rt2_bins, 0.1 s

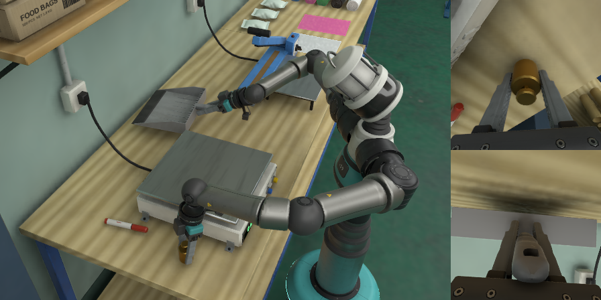R 474 -441 70, 81 -33 -48, 38 92 0, 22. L 569 175 25, 16 6 -98, -35 94 0, 39. Camera 558 938 1042, -10 -76 -65, -99 12 1

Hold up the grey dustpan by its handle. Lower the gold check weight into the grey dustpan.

0 128 132 144 128 129 135 255 128 128 128 128 128 128 254
